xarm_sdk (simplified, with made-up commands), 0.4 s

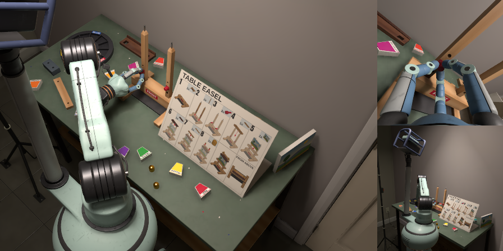R 457 380 117, 99 -3 -10, 0 -97 24, 10, tips 0 -11 146, 11 7 147, -12 8 146. Base. Camera -232 -521 1304, 43 39 -81, 67 -74 0
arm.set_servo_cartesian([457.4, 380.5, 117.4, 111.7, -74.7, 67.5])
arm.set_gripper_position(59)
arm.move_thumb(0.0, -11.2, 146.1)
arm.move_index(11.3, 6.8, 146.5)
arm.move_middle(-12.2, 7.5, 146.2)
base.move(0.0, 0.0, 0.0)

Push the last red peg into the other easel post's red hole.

arm.set_servo_cartesian([466.3, 380.0, 117.1, 111.8, -74.7, 67.5])
arm.set_gripper_position(0)
arm.move_thumb(0.0, -0.6, 140.9)
arm.move_index(-2.7, -0.4, 138.5)
arm.move_middle(1.8, 0.4, 138.2)
base.move(0.0, 0.2, 0.0)
